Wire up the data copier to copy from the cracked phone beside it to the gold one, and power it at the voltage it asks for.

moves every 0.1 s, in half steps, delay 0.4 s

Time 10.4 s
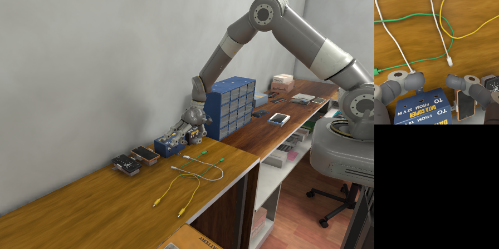C524 R499635496482597483426475438029t500471657i530624657m500524660r470624657e563495459

R501536523505478491500i500499500r500499500
R500526516502484492500
R500516509501492494500i500503497r500503497
hold
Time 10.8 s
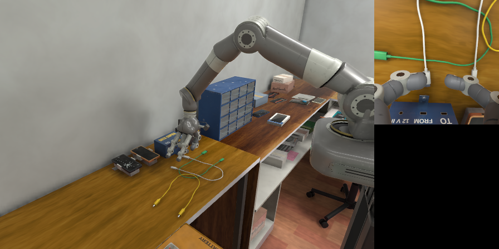C524 R500651505501599488446490416025t500474657i530625657m500522659r470625657e551515463

R500498500502500501500i500505496r500505496
R502498501i500505496r500505496
Ri500503497r500503497
hold
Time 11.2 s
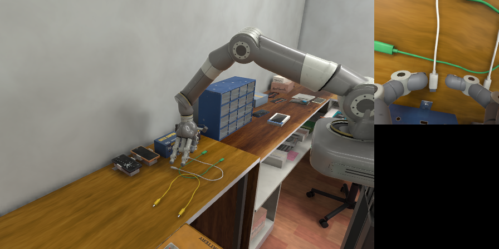C524 R500655507507599489453493412025t500474658i530621661m500523660r470621661e549521464

R503508499
R505516498499504502500i500503497r500503497
R505522498
R503524499500502500500
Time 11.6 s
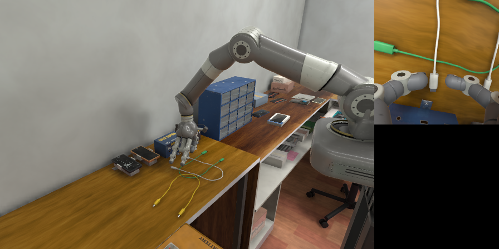C524 R500655508506599489453493412025t500474658i530624658m500523660r470624658e549521464

R501522498
R498518499
R500510500
Re496504495
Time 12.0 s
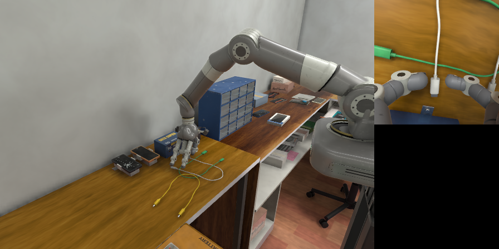C524 R501659507505599489451493413025t500474658i530622659m500523660r470622659e549523465

hold
hold
Rt500502500i500502498m500498500r500502498
Rt500505500m500496500
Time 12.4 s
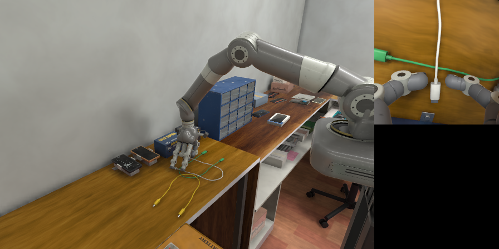C524 R501661507505599489451493413025t500475657i530622659m500523660r470622659e548525465

hold
Ri500503497m500496500r500503497
Rt500503500m500496500
Rm500496500
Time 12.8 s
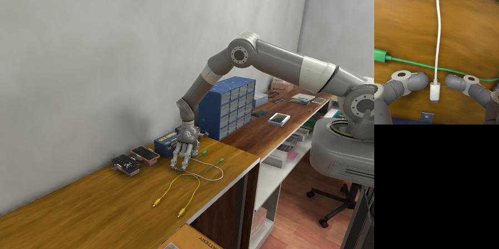C524 R501661507505599489451493413024t500475657i530622660m500522660r470622660e548525464

Rt500503500m500496500
Rt500503500m500496500
Rt500504500m500496500
Rt500504500m500496500
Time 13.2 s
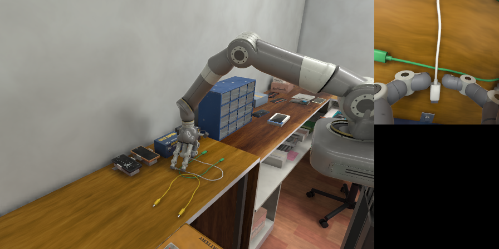C524 R501662507505599489451493413014t500480658i530621660m500517660r470621660e548525465

Rt500504500m500496500
Rt500504500m500496500
Rt500504500m500496500
Rt500504500m500495500
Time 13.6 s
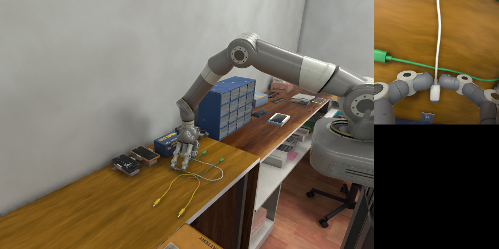C524 R501662507505599489451493413007t500483658i530621660m500513660r470621660e548525465

Rt500504500m500495500
Rt500504500m500495500
Rt500505499m500499499
Rt500505497i500503497m500492495r500503497
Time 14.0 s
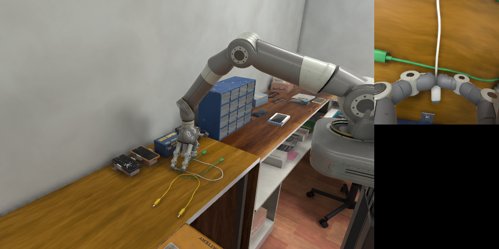C524 R501662507505599489451493413000t500487658i530621660m500509660r470621660e548525465

Rt500511493i500499500m500483489r500499500
Rt500515489i500496503m500474482r500496503
Ri500494505r500493505
Ri500495504r500493505
Ri500496503r500493505
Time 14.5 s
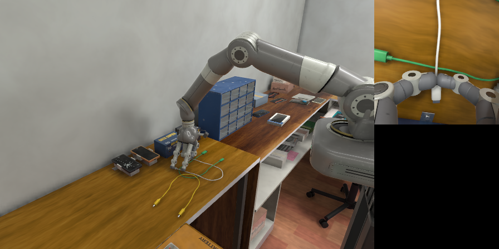C524 R501661507505599489451493413000t500489659i530621661m500509661r470621661e548525465

Rt500515489r500494504
Ri500497502
R500498500r500499501
R500492500
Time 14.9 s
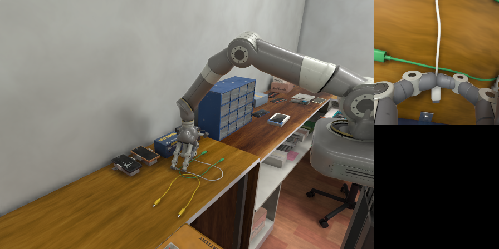C524 R500661507505599488451492413000t500489659i530612667m500508661r470615665e548524465

R500484500i500499501
R500474500t500515490i500498501m500476483
R499466502t500511492m500481487r500499500
R502464501t500508495i500498501m500486492r500498501
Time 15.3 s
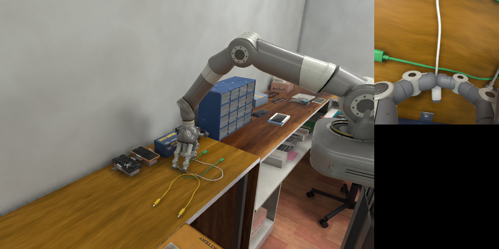C524 R501661507505599488451492413000t500489659i530609670m500508661r470607671e548524465

R500474500t500507495i500502498m500487492r500499500
R500490500i500505497r500497502
Rr500496502
Ri500506496
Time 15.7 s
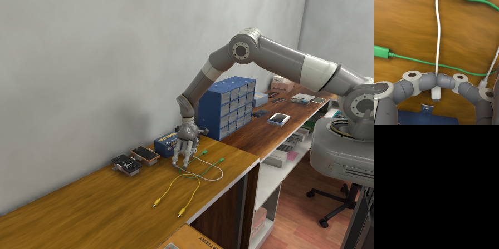C524 R501655507505599489451493413000t500489659i530603673m500508661r470606671e550519463

Ri500505496r500506496
Ri500505496r500514491
Ri500506496r500514491
Ri500506496r500512491
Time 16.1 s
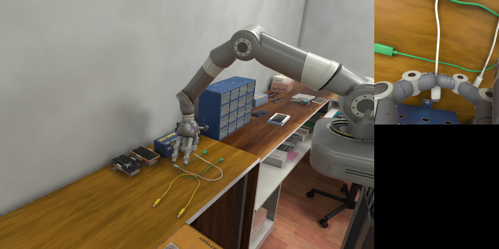C524 R501653507505599489451493413000t500489659i530605672m500508661r470603673e550518463

Rr500508494
Ri500506496r500505496
Rr500505496
Rr500505496
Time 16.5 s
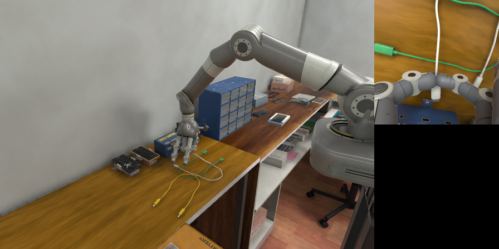C524 R501653507505599489451493413000t500489659i530605672m500508661r470614666e550519463

Ri500505496r500505495
Ri500505496
Ri500505496r500505495
Rr500505495
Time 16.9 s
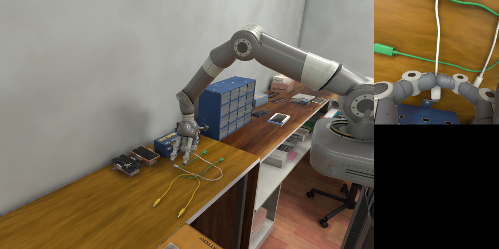C524 R501653507505599489451493413000t500488659i530610669m500508661r470622660e550519463

hold
Ri500505496r500505496
R494494490501506503500i500505496
R488490475503516506500i500505496r500502498
R482492463505522512500i500505496
R478500456506526515500i500505496r500499501
R476508469506526515500i500505496
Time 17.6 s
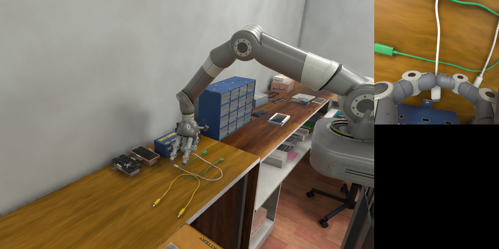C524 R501653507505599489450493413000t500488659i530613667m500508661r470626656e550518463

R474512481505522512500i500505496
R470512500502514508500i500505496
R466508516i500505496e487526500
R470504522i500505496
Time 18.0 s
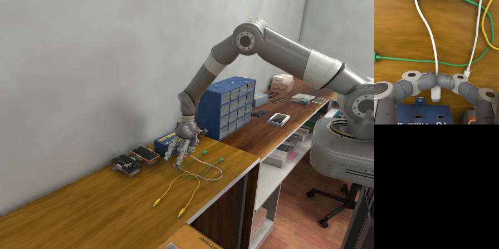C524 R496652499495600493437491423000t500488659i530616665m500508661r470627655e550512457

R477502517i500505496
R487500511i500505495
hold
Ri500504496
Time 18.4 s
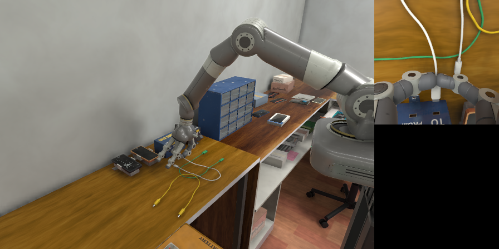C524 R490654500489599495431489429000t500488659i530620661m500508661r470626655e549515456

hold
hold
R495500504i500505495
R491502509503500499500i500504496
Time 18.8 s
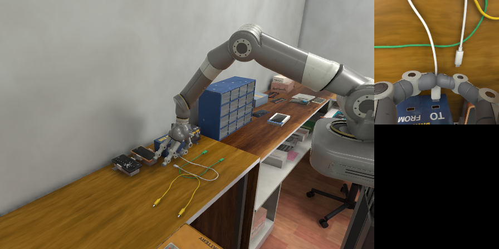C524 R487654502489599495431489429000t500488659i530623659m500508661r470626655e548518457

R490502510
R492500507
R493500508
R494500506
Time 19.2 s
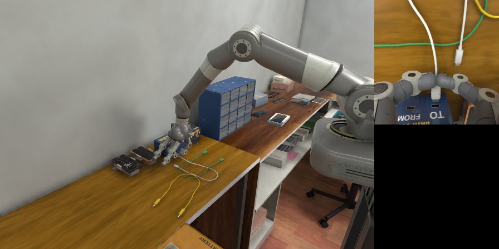C524 R486654503490599496431490429000t500488659i530625656m500508661r470626655e547519457

R494500506
R494498506
R495500504
R495500504
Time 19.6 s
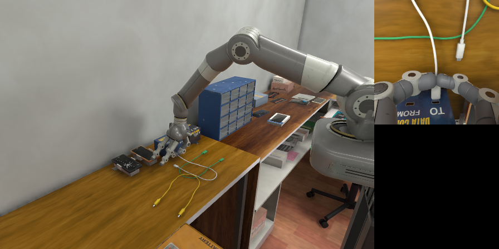C524 R484655505490599496431490429000t500488659i530626656m500508661r470626655e546521458

hold
hold
R497498505
R495498504
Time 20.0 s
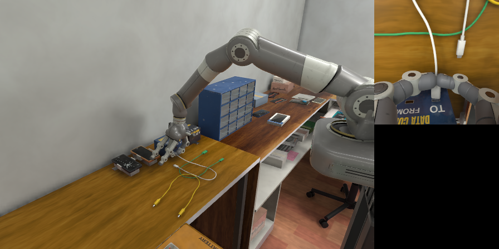C524 R483655505490599496431490429000t500488659i530626656m500508661r470626655e546522458

R494498506
R491498509
R490498510
R489498512
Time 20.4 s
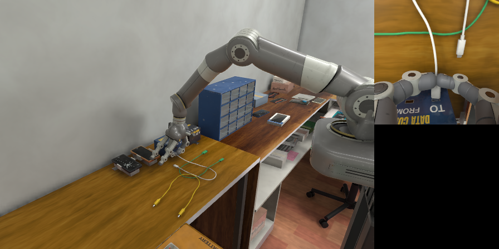C524 R483654506490599496431490429000t500488659i530626656m500508661r470626655e546522458

R488498514
R485498515
R484498516
hold
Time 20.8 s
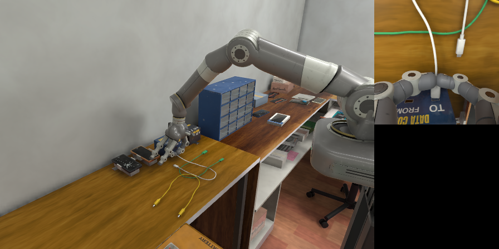C524 R483654506490599496431490429000t500488659i530626656m500508661r470626655e546523458

hold
R485496519
R484494521
R483494523502498501500
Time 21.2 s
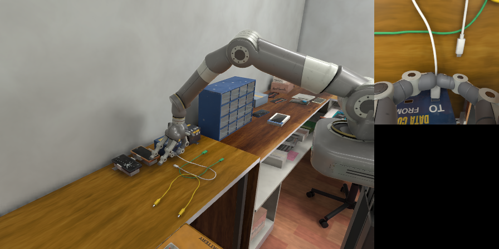C524 R482655506490599496430490429000t500488659i530626656m500508661r470626655e546523459

R481496522
R479496523
hold
hold
R479494525
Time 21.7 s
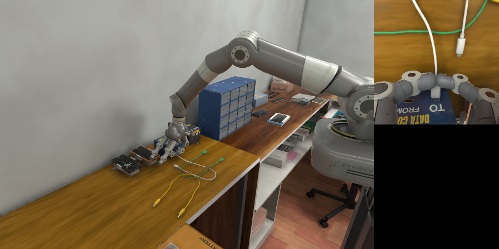C524 R483654506490599496431490429000t500488659i530626656m500508661r470626655e546523459

R478494527
hold
R476494528
hold
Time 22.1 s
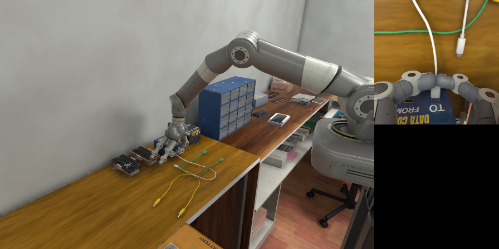C524 R482655506490599496431490429000t500488659i530626656m500508661r470626655e546524459

hold
R478492529
hold
hold
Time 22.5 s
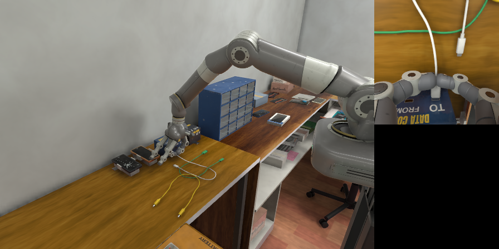C524 R482655506491599496431490429000t500488659i530626656m500508661r470626655e546524459

hold
hold
R476496528
hold
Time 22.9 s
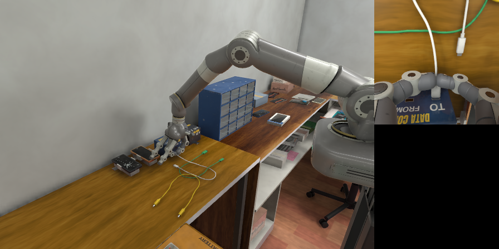C524 R483654506491599496431490429000t500488659i530626656m500508661r470626655e546524459

hold
hold
hold
hold
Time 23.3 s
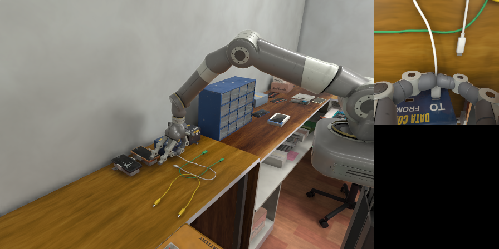C524 R482654506491599496431490429000t500488658i530626656m500508661r470626655e546524459

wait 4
R483496523
R489496517
R496496511
R508502498
R506498497
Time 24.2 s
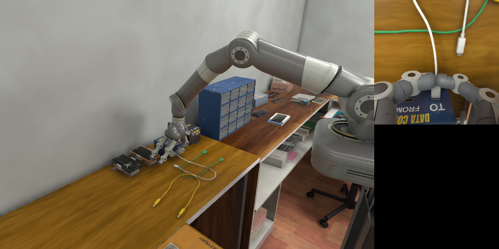C524 R483654506490599496431490429000t500488658i530626656m500508661r470626655e546523459

hold
hold
R504500497
R505502496
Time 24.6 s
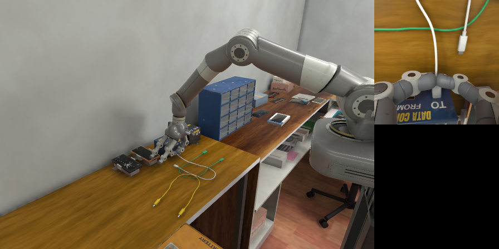C524 R482654507489599497431490428000t500488658i530626656m500508661r470626655e546522459

R506504494
hold
R504502493
hold
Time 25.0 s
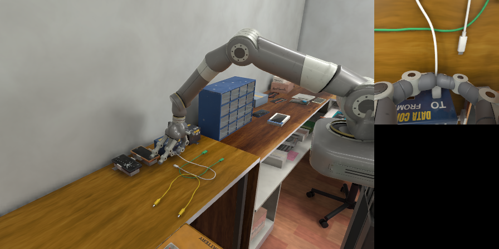C524 R482654507490599497431490428000t500488658i530626656m500508661r470626655e546522459

hold
hold
Rt500493499i500499500m500509499r500498502
R504500497t500483500m500519498
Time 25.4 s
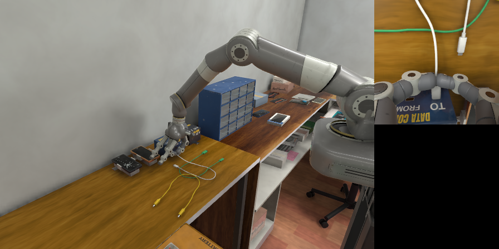C524 R482654506490599497431490428000t500488658i530626656m500508661r470626655e546522458

Rt500481500m500521498
Rt500488500i500502498m500512500
Rt500497500i500503497m500502501
Ri500503497
R503498499t500502500
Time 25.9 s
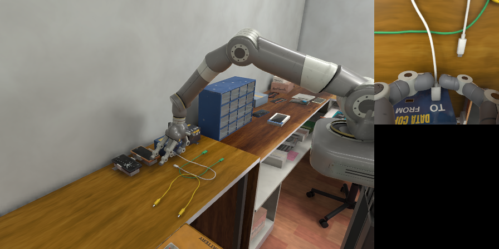C524 R483654506490599496431490428022t500477658i530621660m500522659r470625657e546522458

R506482497i500503497
R514464496500502500500i500503497m500499500
R528466495498508499500i500503497
R540480497497516496500i500503497e508472486
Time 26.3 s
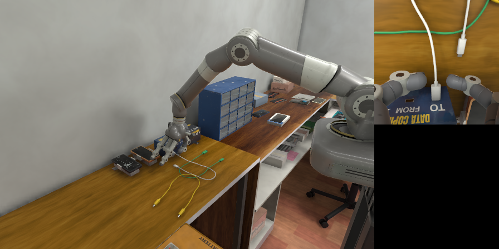C524 R483654506490599496431490428028t500473658i530619662m500524660r470624657e547521458

R541490500496526491500i500503497
R538494498494536490500
R551496498495546488500i500505496
R567496498494554485500i500506495
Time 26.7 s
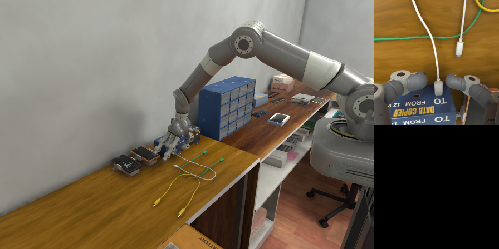C524 R489648505490599496426490433026t500474658i530617664m500524660r470624657e549514456

R577494496495558484500
R582496497496560482500i500505496
R574500497499560481500i500505496e490500472
R567502498500560479500i500505496e486508472
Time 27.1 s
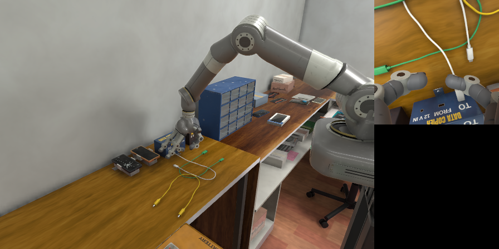C524 R500647505497600494408495462026t500474658i530618663m500523660r470624657e549511453

R568508496501554482500i500503497e488508480
R574514497501546485500e492508486
R571518500503540486500
R557518499502536488500
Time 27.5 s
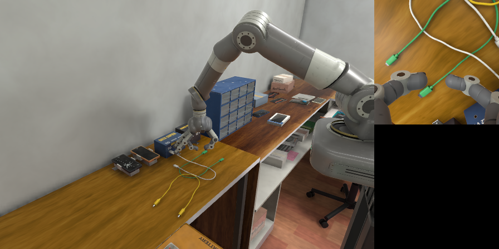C524 R517646504508599492401508508026t500474658i530622659m500523660r470624657e548510447

R544516499503532490500
R535512499503524490500
R518506501501512494500
hold
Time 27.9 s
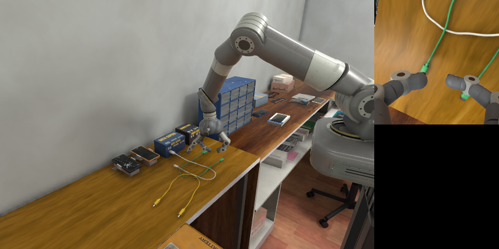C524 R531649504514599490409517537026t500474658i530624657m500523660r470624657e547511445

R500500500
hold
R498500499500500500500
R495508497500506500500
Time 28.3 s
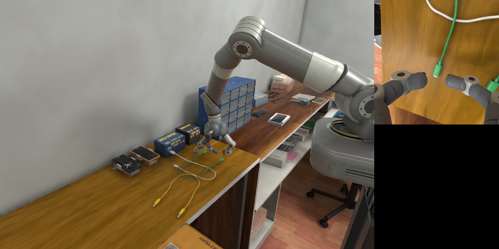C524 R537652503517598489416521551026t500474658i530624657m500523660r470624657e545514444

R492516493501510498500
R496520495
R499520497
R510512490
R522502480
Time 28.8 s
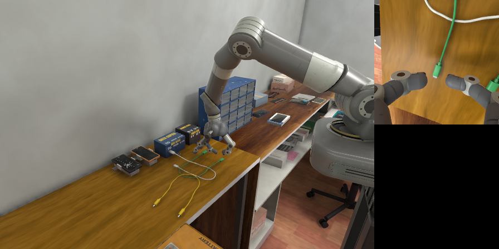C524 R536653503517598489418521553026t500474658i530624657m500523660r470624657e544515444

R530498473e504484484
R531500472e504484484
R527500476e504486489
R521500482e505488491
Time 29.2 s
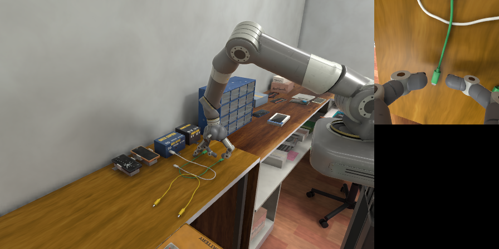C524 R537656501518598489419521555026t500474658i530625657m500523660r470625657e544516444

R513500489e503494495
Re501498498
hold
hold
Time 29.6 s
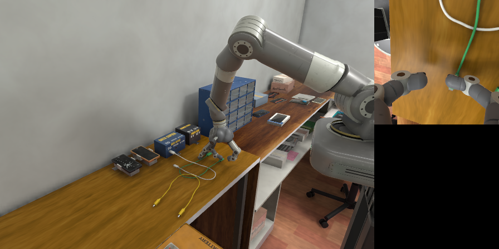C524 R544656495517598489419521555026t500474658i530625657m500523660r470625657e545512441

hold
R496480507502502505500
R488462514503506511500
R469460528505510516500
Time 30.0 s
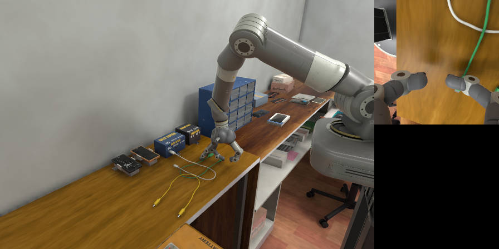C524 R545656494518598489419521555026t500474658i530625657m500523660r470625657e545512441

R450470541506510519500
R439482549507512520500e507494520
R437494548507512520500e502504522
R448512538506510519500e500514530
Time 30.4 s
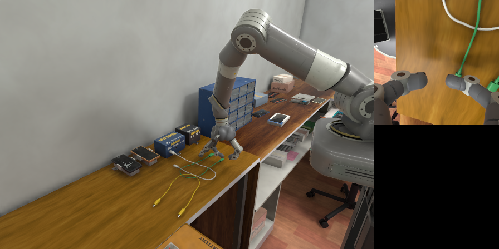C524 R543652496513599490419517557026t500474658i530625657m500523660r470625657e548508441

R459526533503508515500
R470530522502506513500
R480524516503504511500
R490514506
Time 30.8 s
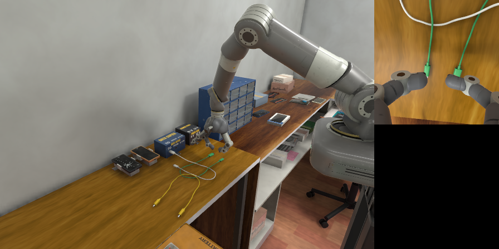C524 R531648506498600494423502564026t500474658i530625657m500523660r470625657e550506445

hold
hold
hold
R502512501500504500500
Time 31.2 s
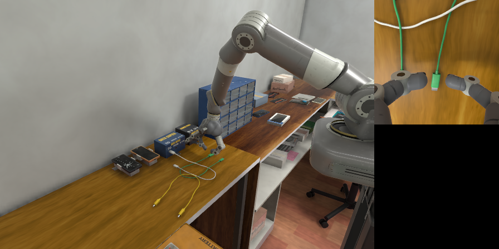C524 R523653512488599497427494568026t500474658i530625657m500523660r470625657e549510452

R502522501500506500500
R500528500500508500500
R497526501500508500500
R499522502500506500500
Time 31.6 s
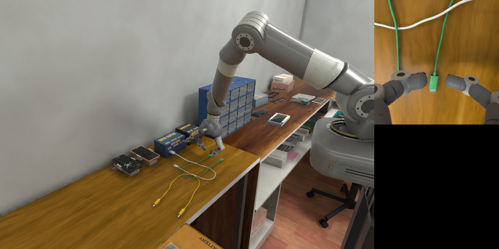C524 R523654512488599497427493568026t500474658i530625657m500523660r470625657e549511452

R499514502502504501500
R500508500
R501502498500502500500
hold
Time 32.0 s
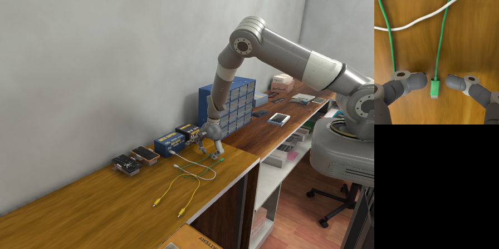C524 R523660512488599497431494572026t500474658i530625657m500523660r470625657e547515453

hold
Rt500504500m500496500
Rt500505500m500495500
hold
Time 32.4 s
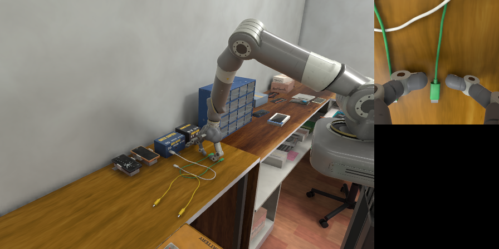C524 R523661512488599498432493573026t500474658i530625657m500523660r470625657e547516454

Rt500504500m500495500
Rt500503500m500495500
Rt500503500
Rt500503500m500495500
